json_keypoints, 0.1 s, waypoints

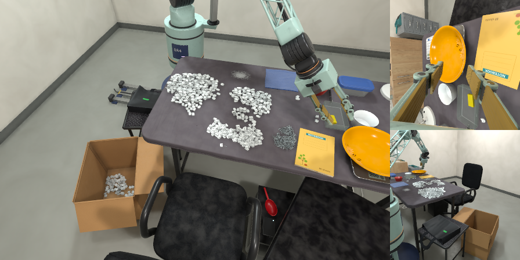R 795 898 908, 13 70 -70, -12 -69 -72, 60. Base. Camera 1520 497 1561, -61 -18 -77, -26 97 -2
{"arm": {"points": [778.8, 813.3, 991.3, 799.8, 925.2, 936.3, 790.1, 870.3, 879.0]}, "base": [0.0, 0.0, 0.000]}

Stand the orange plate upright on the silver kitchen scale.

{"arm": {"points": [779.4, 812.0, 998.2, 799.5, 923.6, 942.0, 789.4, 868.1, 885.3]}, "base": [0.0, -0.3, 0.000]}
